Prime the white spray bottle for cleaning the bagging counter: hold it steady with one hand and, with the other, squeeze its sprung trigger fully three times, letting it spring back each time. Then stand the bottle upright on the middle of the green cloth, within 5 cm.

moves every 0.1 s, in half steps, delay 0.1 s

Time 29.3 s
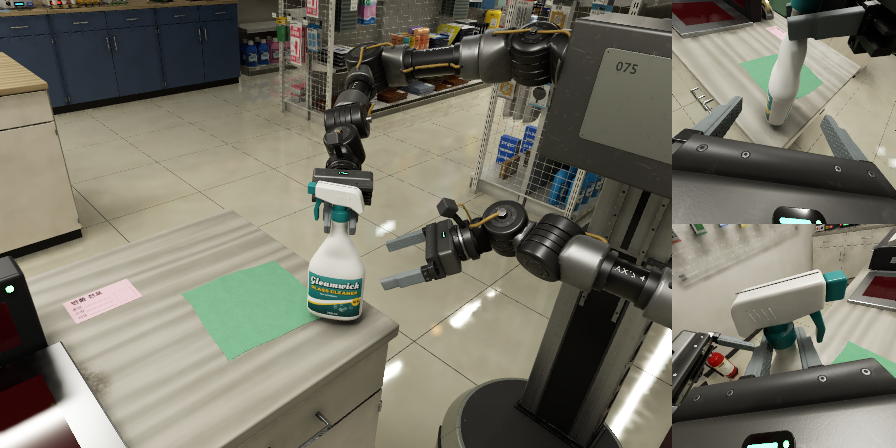C530 R508609432495531405400500505032e525569557 L529627433413547515517500599110e634603373

hold
hold
L502498502
R502500502
R502508502
R502512500
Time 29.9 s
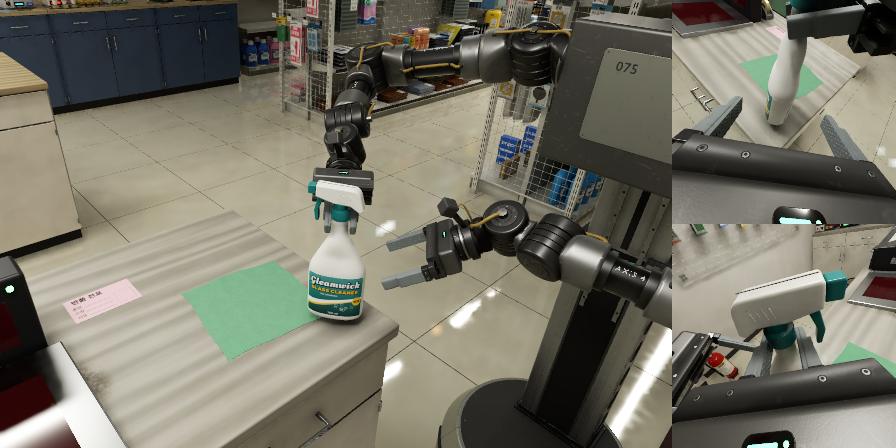C530 R508609432495531405400500505032e525569557 L529627433413547515517500599110e634603373

R502510500
R504506500
R504504502
R502500502
R502498502
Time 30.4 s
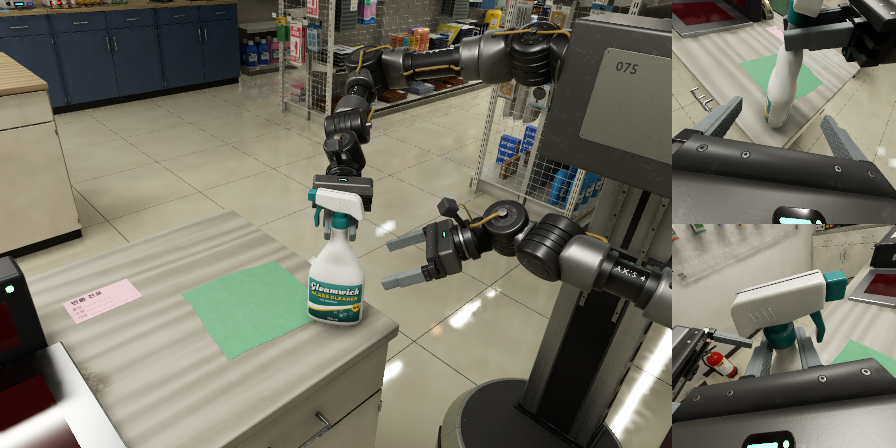C530 R508612432495531405400500505032e526571556 L529627433413547515517500599110e634603373

R502500500500500500511
hold
hold
hold
hold
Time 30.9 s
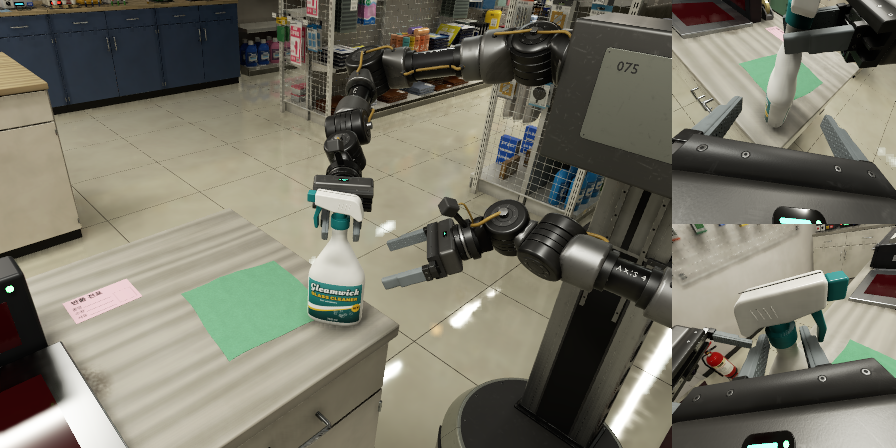C530 R508612432495531405400499505043e526571556 L530627433413547515517500599110e634602373

hold
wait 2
R500502500
hold
R500502500
hold
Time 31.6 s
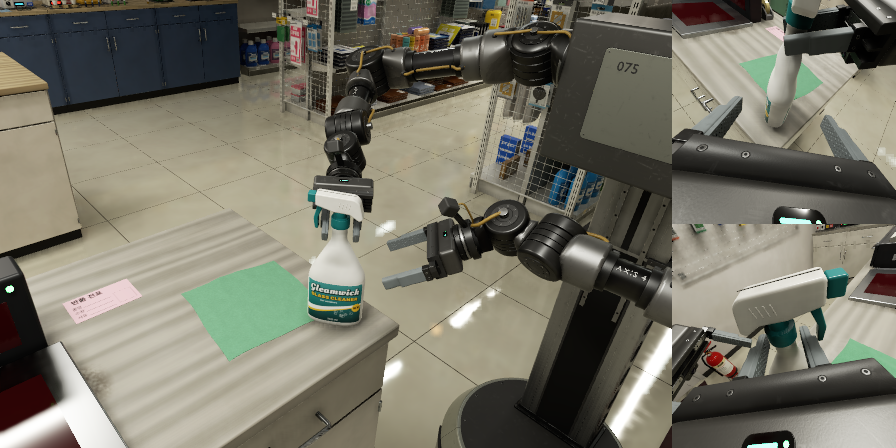C530 R508613432495531405400499505043e526571556 L530627433413547515517500599110e634603373

hold
R500496514 L480510502
R501490530 L460522504502500500478
R502486540 L447530510
R503484546 L439532511
R501484546498502498500 L439532509
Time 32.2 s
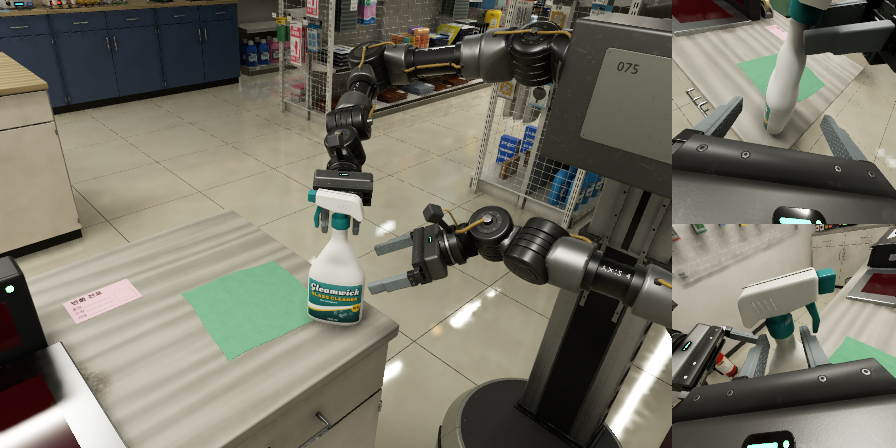C530 R508611437495531405400499505043e527569561 L522631434413547515517499599102e631602378

R501482544498504498500 L440530507
R499480542496508500500 L455524507
R496478541494512501540 L468516506
R496482533494514501540 L478512502
R497486525494512501540 L482508500
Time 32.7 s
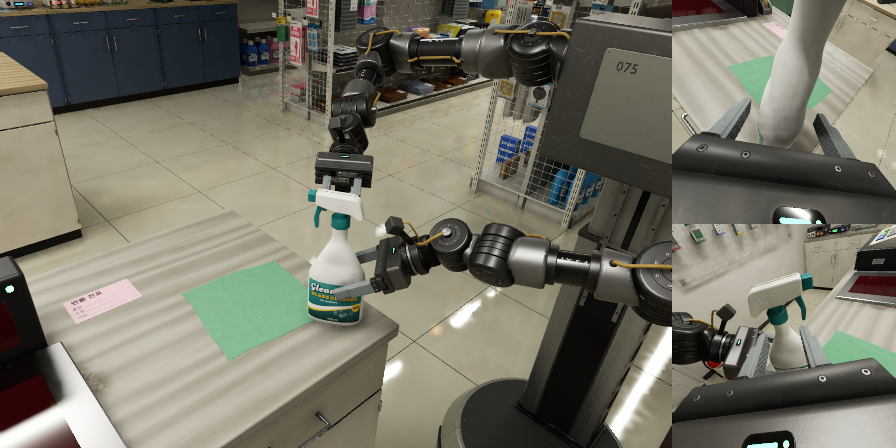C530 R507606449490528405401500511043e532562571 L509638436413547515517499599088e623600389

R499492512496506500540 L490504501
R500498502500502500527
R500500498 L500500500
L500500498500500502460
L502500500500500502460
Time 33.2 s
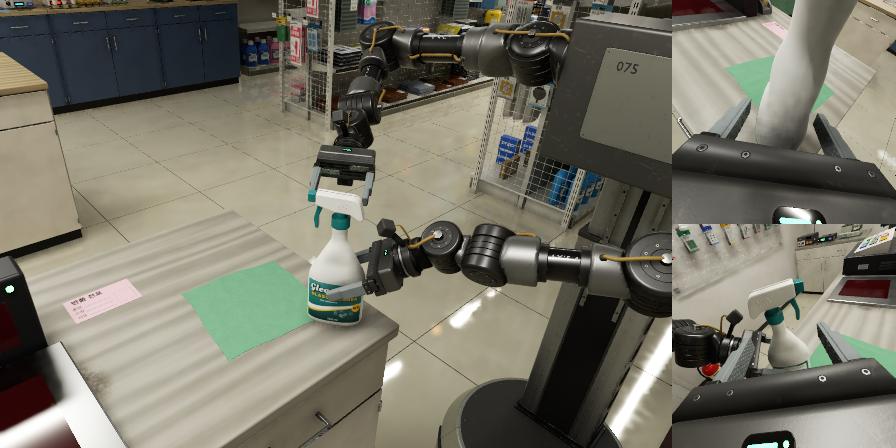C530 R507604452484526405401500516088e534560574 L506640436413547515517500599088e621599392

L502500500500500500460
L500498500500500500460
L500498500500500500460
L502500502500500500460
L502500500500500500490
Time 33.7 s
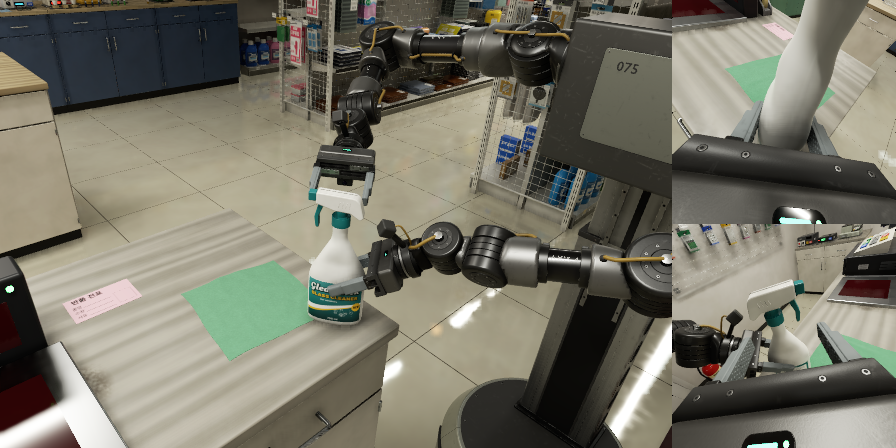C530 R507604452484526405401500516088e534560574 L506640436413547515517500599056e621599392

L502500500500500500490
L502500500500500500490
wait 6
R502498498
hold
hold
hold
R500504482500500502496
R496510464
R492512451498500500500
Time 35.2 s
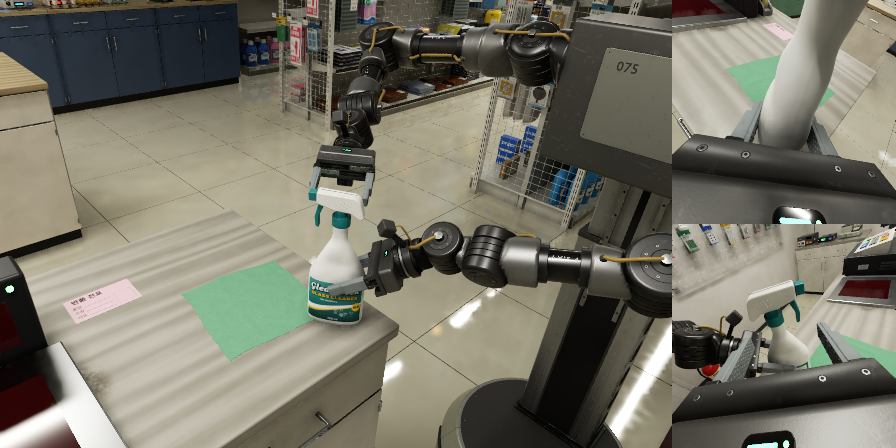C530 R507605451484526405401500516088e534561573 L506640436413547515516500599056e621599392

R492514445498502500500
R494512448
R495510454
R496506466
R497506476500500502492
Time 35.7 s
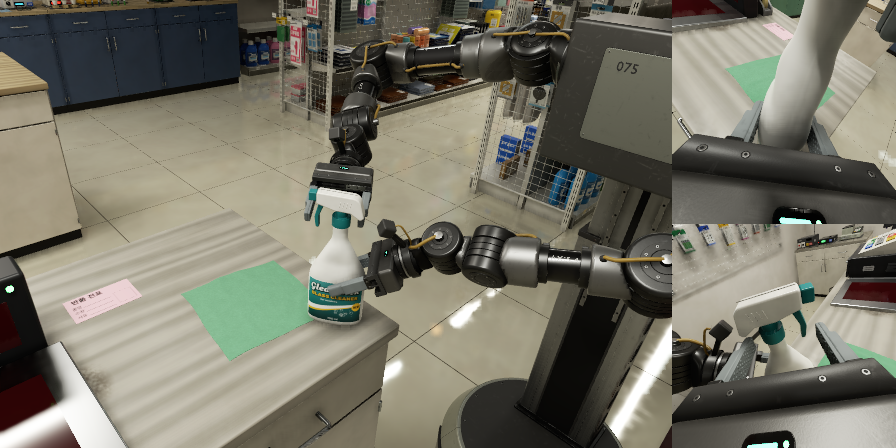C530 R505608438483525405401500517084e528570562 L506640436413547515517500599056e621599392

R498504482
R500504484500502500474e492502485
R501502490
R506500495500500500487
R506500497 L500500502
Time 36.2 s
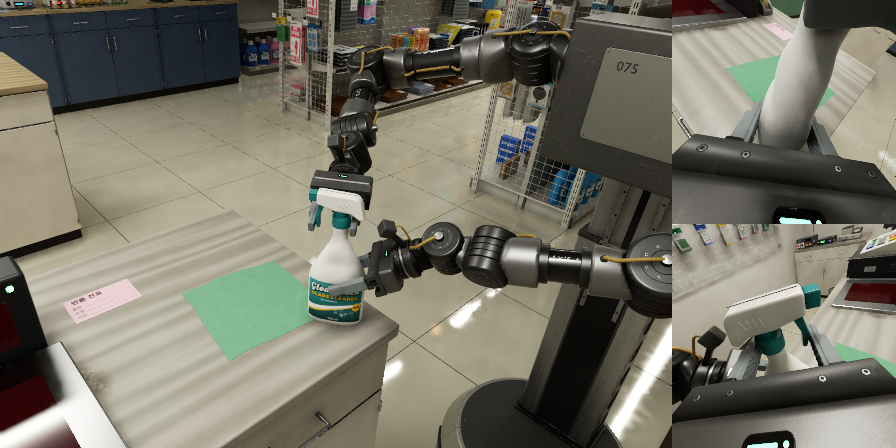C530 R504609433483525405402499518062e527572558 L506640436413547515516499599056e621599392

R504500500
hold
R504500498500500502490
R504500498500500502490
R500500500500500502490
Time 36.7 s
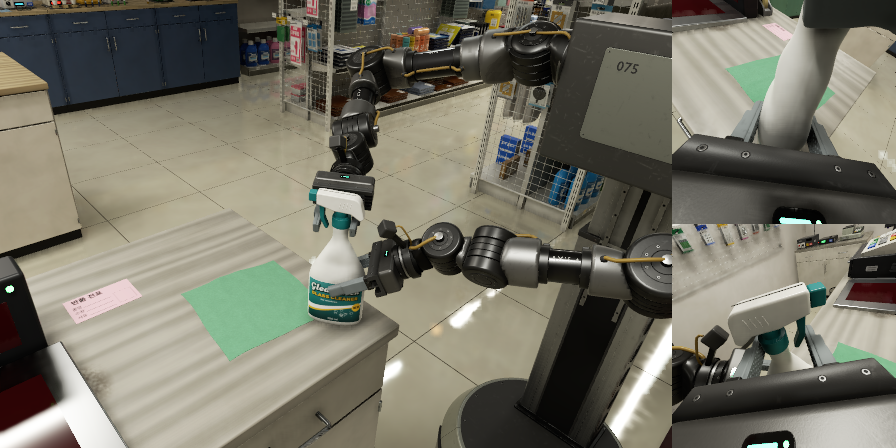C530 R505609433483525405402499517053e527572558 L506640436413546515517499599056e621599392

R500500500500500500490
R500500500500500502490
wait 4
R498500498500500502510
R496500498500500502514
R498500500
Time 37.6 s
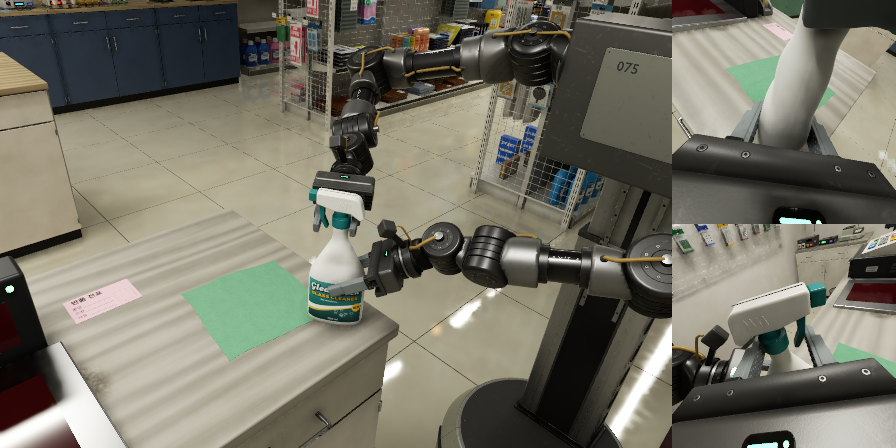C530 R505609433483524404402499517056e527572558 L506640436413547515516500599056e621599392

R496500500502500500507
hold
R500498500500500500484 L500498500500500500500
hold
R504500500500500500477
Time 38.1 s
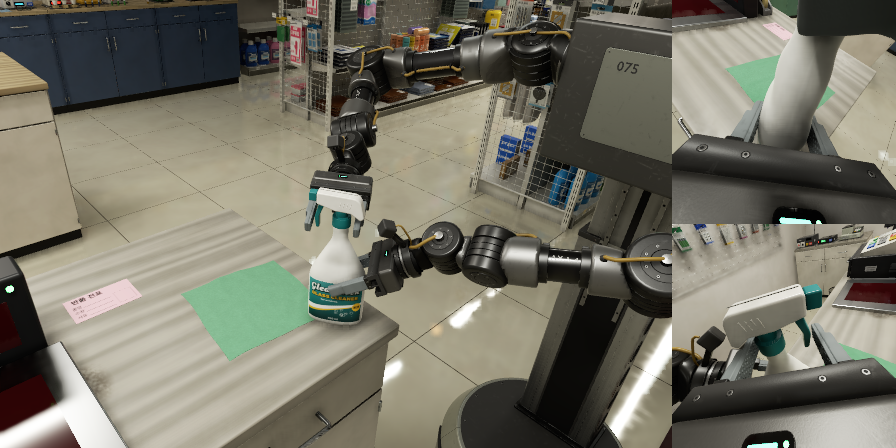C530 R504609433483525405402499517073e527572558 L506640436413547515517500599056e621599392

R506500499
R506500499
hold
R504500500500500502494
hold
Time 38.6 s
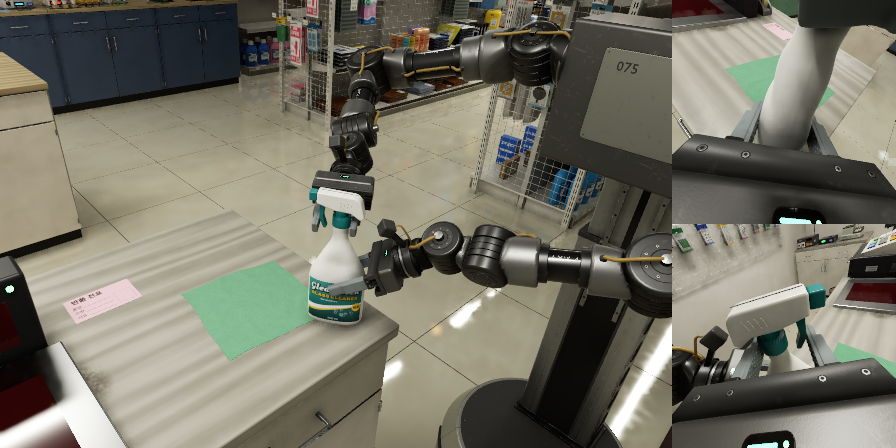C530 R505609433483525405402499517055e527572558 L506640436413547515517500599056e621599392

R502500500500500500490
hold
R500500500500500502507
R498500500
R498500500500500502510
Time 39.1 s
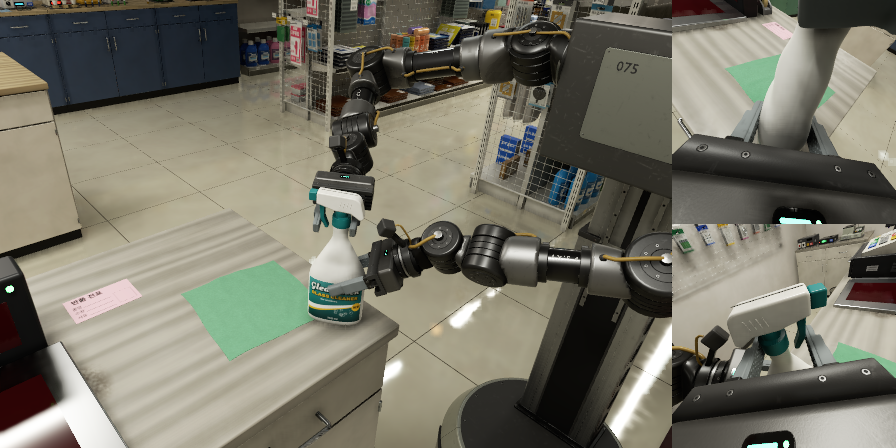C530 R505609433483525405401500517056e527572558 L506640436413547515517500599056e621599392

R496502500
R496500500500500500507
hold
hold
hold
R502498500500500500484
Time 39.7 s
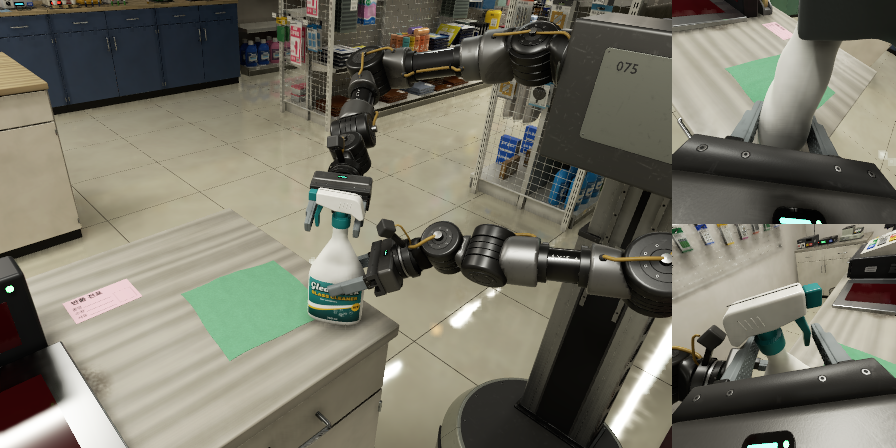C530 R504610433483525405401499517073e527572558 L506640436413547515517500599056e621599392

hold
R506498497500500500476
R508498497
R506498499500502502490
R504498500500500502490
R500498500500500502506
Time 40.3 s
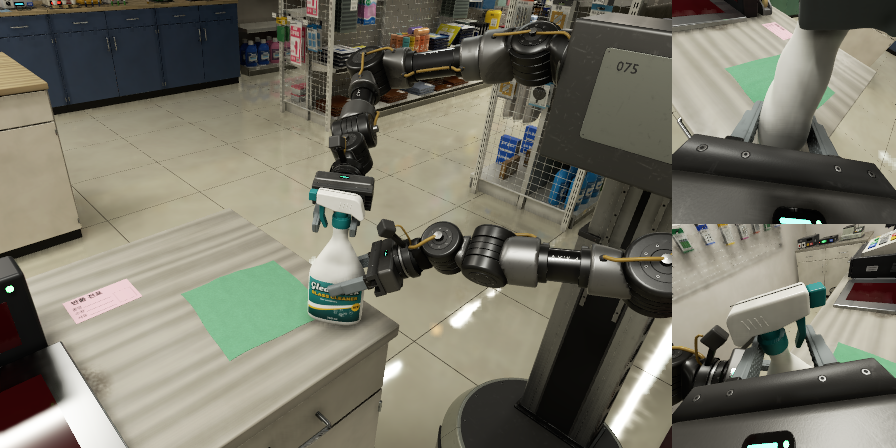C530 R505610433483525405401499517054e527572558 L506640436413547515517500599056e621599392

R498498500
R496498500500502502514
R494498501
R498502500500500500515
hold
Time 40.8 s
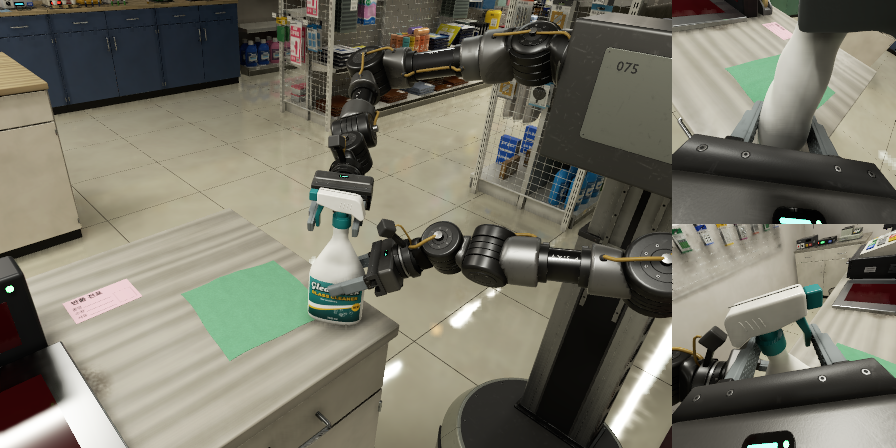C530 R504609433483525405402499518067e527572558 L506640436413547515517500599056e621599392

hold
hold
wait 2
R503496510
R507492527
R511488545502500500500
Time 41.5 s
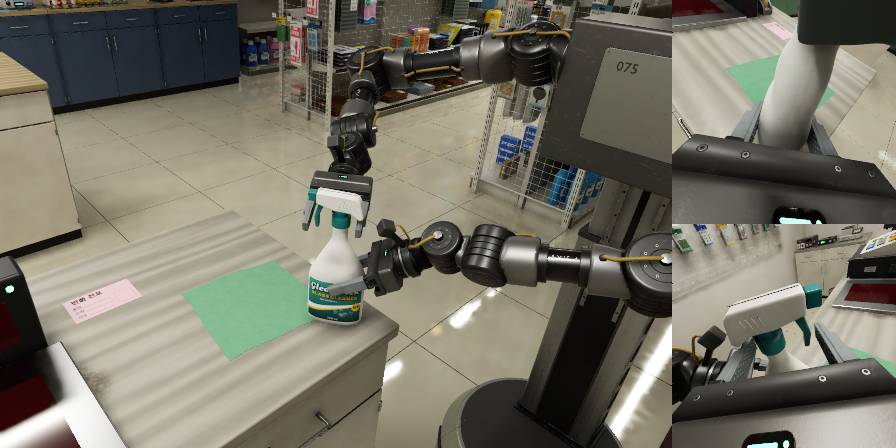C530 R504609433483524405402499518082e527572558 L506640436413547515517500599056e621599392

R516486555
R521490546506500499500
R527502525510500497500
R523506509510500497500
hold
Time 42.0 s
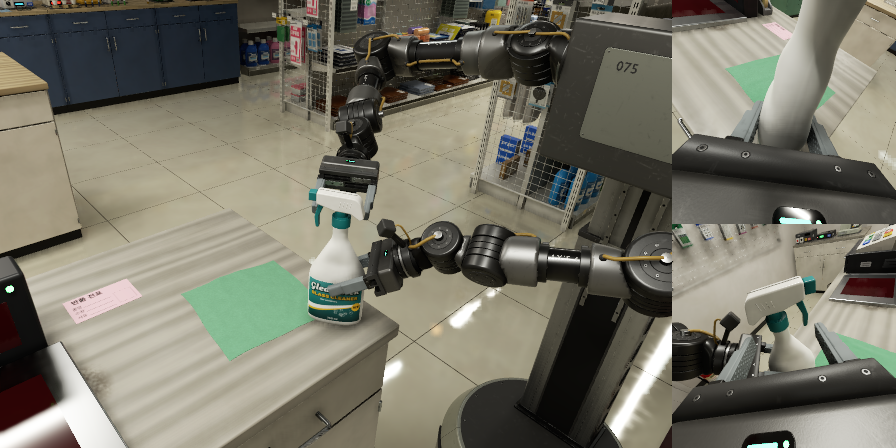C530 R509607445483529406402500518082e531565568 L506640436413547515517500599056e621599392

hold
hold
R502498500500500500461
R502498500
hold
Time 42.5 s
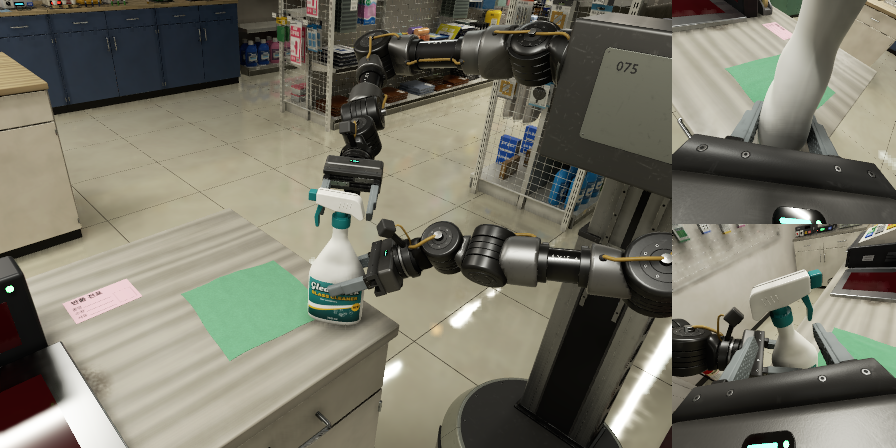C530 R510608445483531406402500518070e531564568 L506640436413547515517500599056e621599392

hold
hold
hold
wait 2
R498506482
R496512464
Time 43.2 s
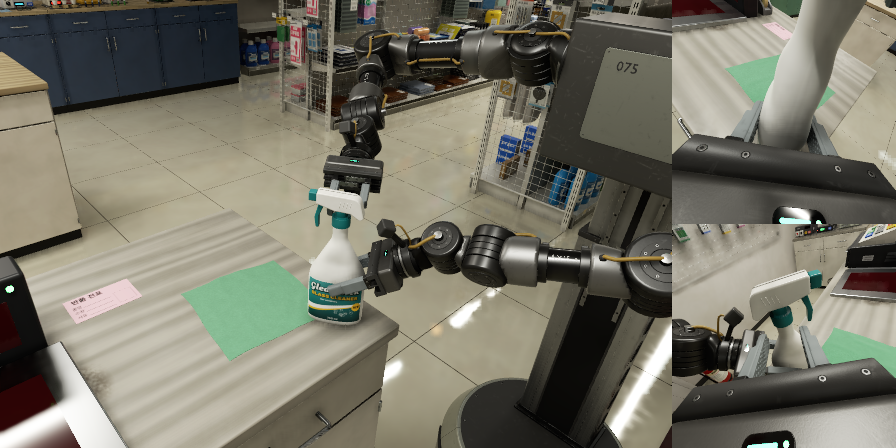C530 R510608445483531406402500518043e531564568 L506640436413547515517500599056e621599392

R493514455
R493512458
R496508468
R497506476
R498504482
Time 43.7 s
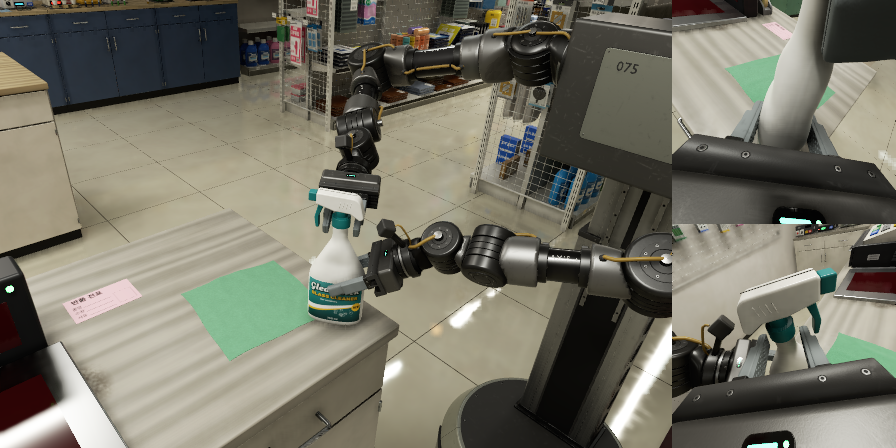C530 R508611435483531406402500518043e527570560 L506640436413547515517500599056e621599392

R498504484
hold
R502500496
R502500500
R502500500500500500460 L502498500500500500540
R502500500500500500460
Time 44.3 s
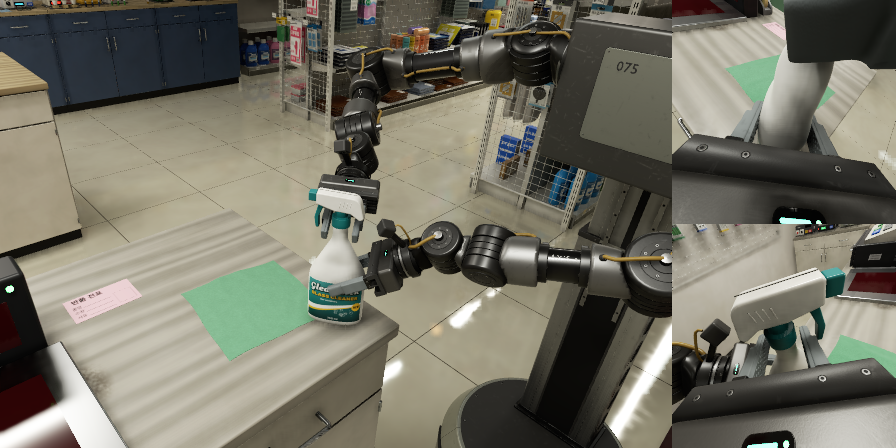C530 R507612432483531406402500518043e526572557 L506640436413547515517500599056e621599392

R502498500500500500460
R502498500500500500460
hold
hold
hold
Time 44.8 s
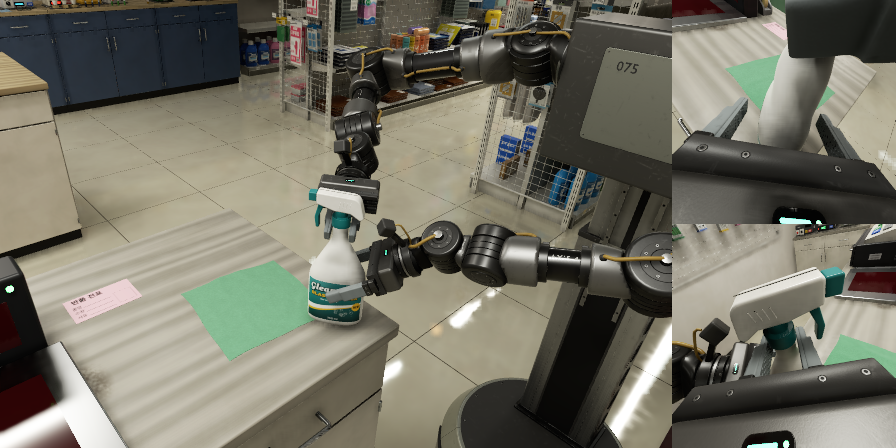C530 R507612432483531406402500518032e526572557 L506640436413547515517500599096e621599392

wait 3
L524488495
R502496500 L547474493
R502480500 L571462486
R498464500 L585454483
R474450503 L589450484e551514434
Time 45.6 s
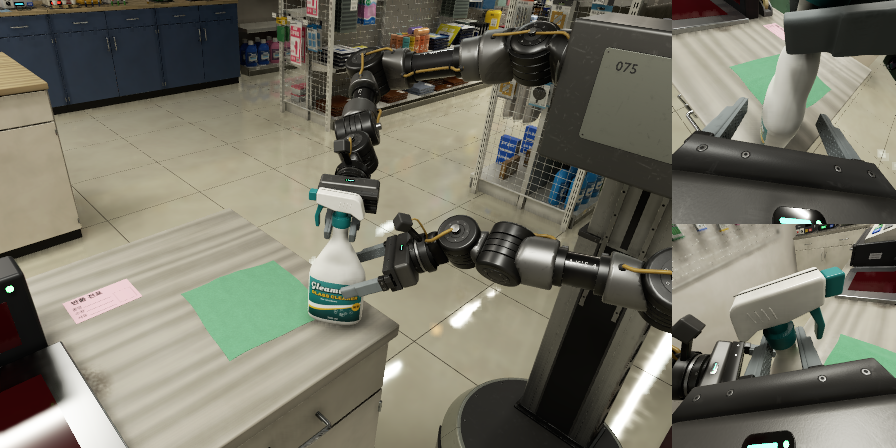C530 R507612432483532407402500518032e526572557 L515635435413547515517500599096e626601383

R449448510 L591448486
R425464516 L589448488
R414484520 L583452489
R407496518 L565462489
R409496516 L544476493
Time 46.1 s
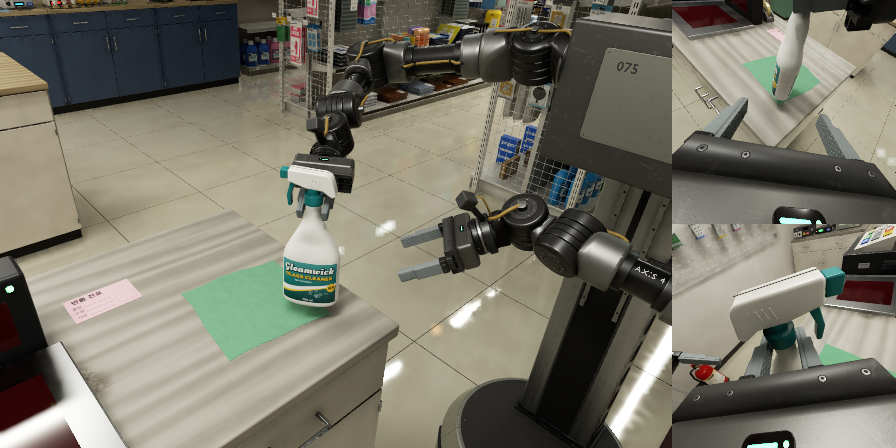C530 R493603435484531406402501517032e525567558 L538622431413547515517500599096e639603368

R411494518e487494477 L524488495
R417496517500502500500
R435504515 L504498500
R457512509
R478520504
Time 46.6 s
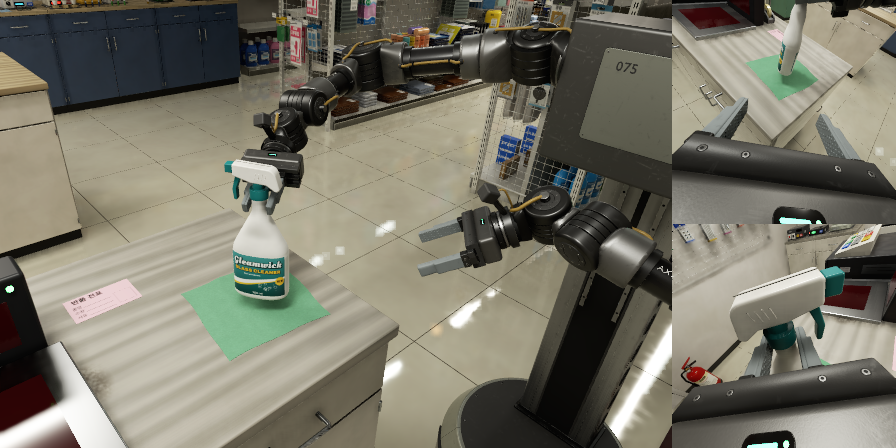C530 R470604439484531406402501518032e523567552 L543619430413547515517500599096e641603365

R492520503
hold
R504498500
hold
hold
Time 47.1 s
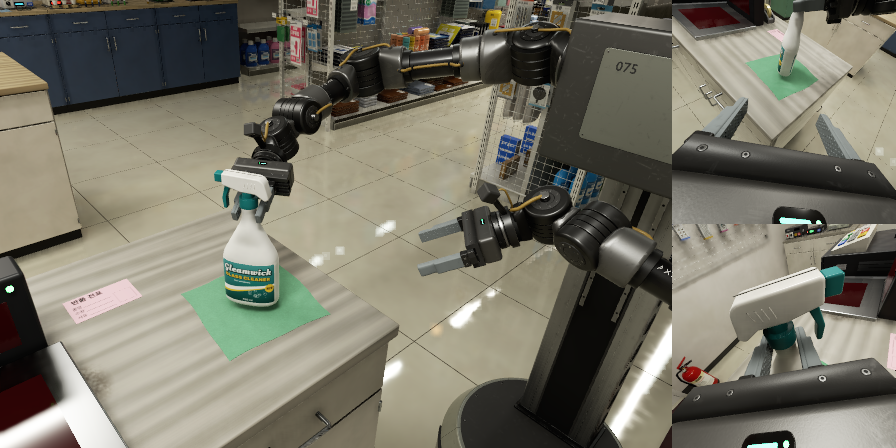C530 R466609440483532407402501518032e522569549 L543618430413547515517500599096e641603365

R502494502498500500500
R502496502
R502502502
R504508500
R504510500
R502508502
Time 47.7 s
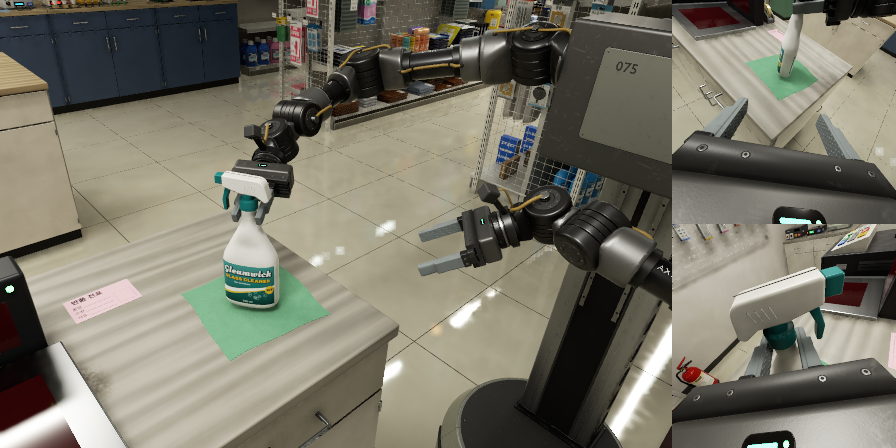C530 R466610440483531406402501518032e522570549 L543618430413547515517500599096e641603365

R502504502
R504500500
hold
R504500500500500500511
hold
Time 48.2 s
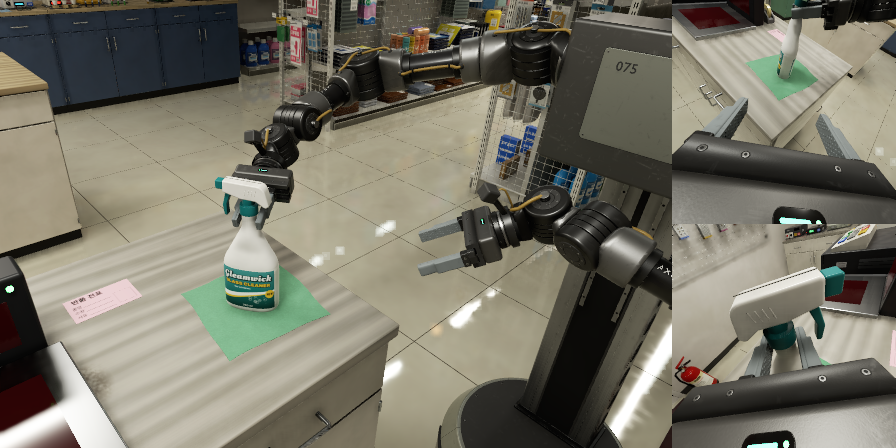C530 R466612440483531406402501518032e522571549 L543618430413547515517500599096e641603365

hold
hold
hold
hold
hold
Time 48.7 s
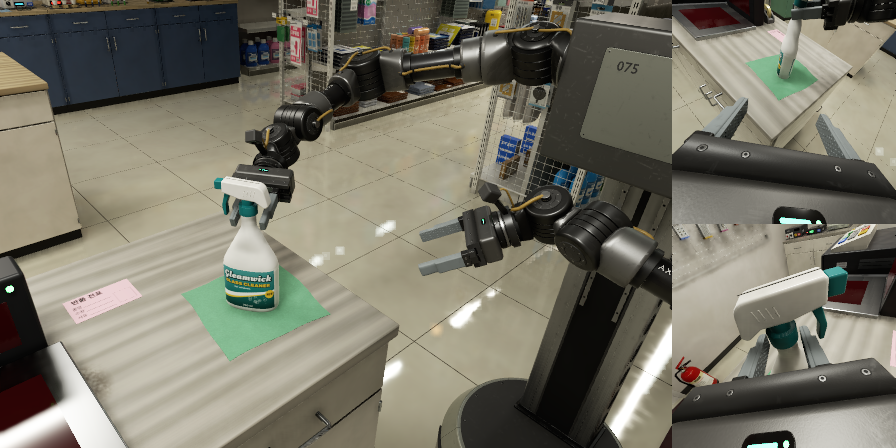C530 R467612440483531406402501518043e522571549 L544618430413547515517500599096e641603365

hold
R504494518
R508486537
R511478563
R517472579
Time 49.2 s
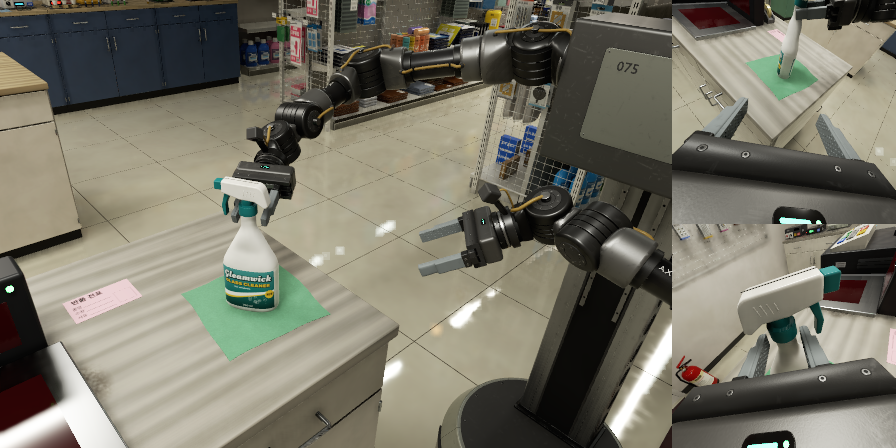C530 R467611443483531407402501518043e523570552 L544618430413547515517500599096e641603365

R518466587
R517464585500498500540
R515464581500498500540
R514464573500500500540
R513470559500500500533
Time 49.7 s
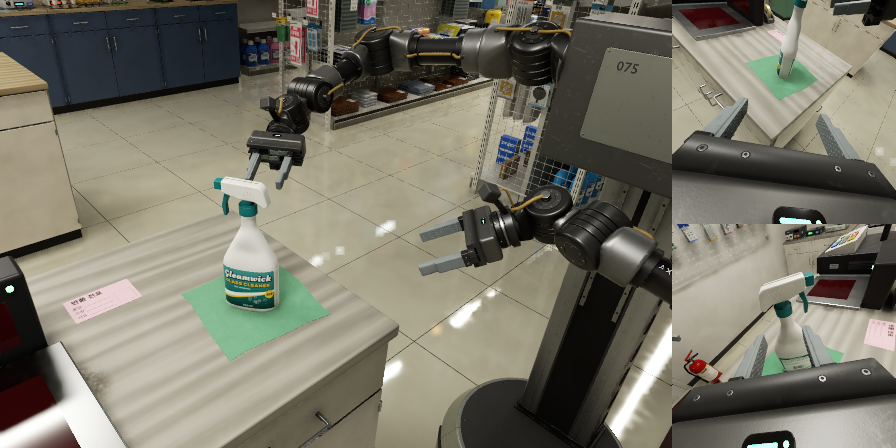C530 R471603465483531406402501518057e531560570 L544618430413547515517500599096e641603365

R508480539
R504490518 L500500500
hold
hold
hold
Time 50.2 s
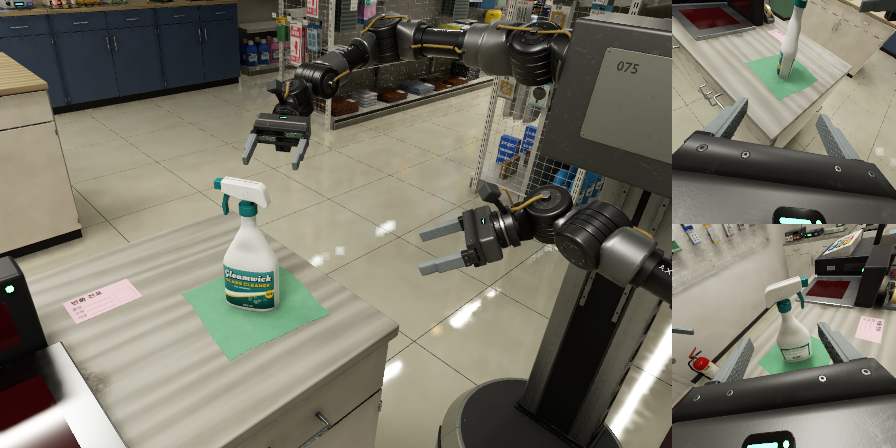C530 R473598475483531407402501518090e536555576 L544618430413547515517500599096e641603365

hold
hold
hold
hold
hold
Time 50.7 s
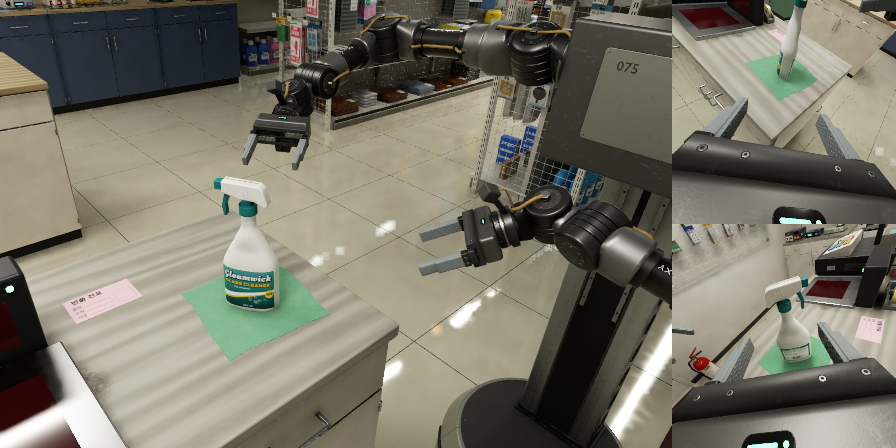C530 R473598475483531406402501518090e536555576 L544618430413547515517500599096e641603365

hold
hold
hold
hold
hold
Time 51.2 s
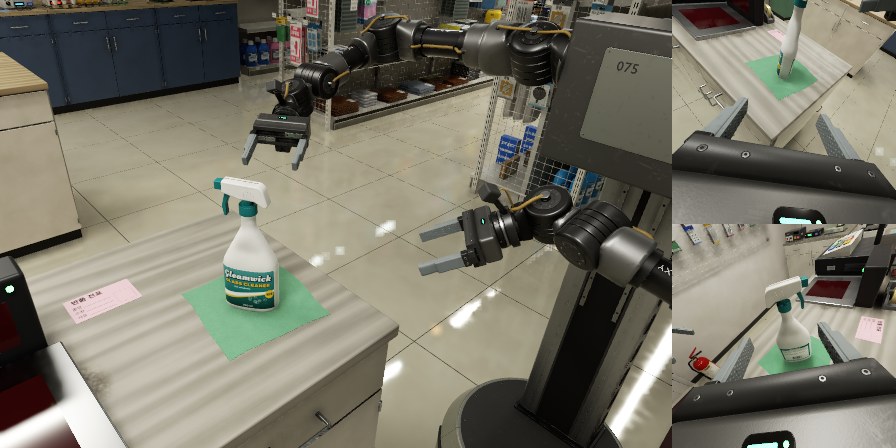C530 R473598475483531406402501518090e536555576 L543618430413547515517500599096e641603365

done
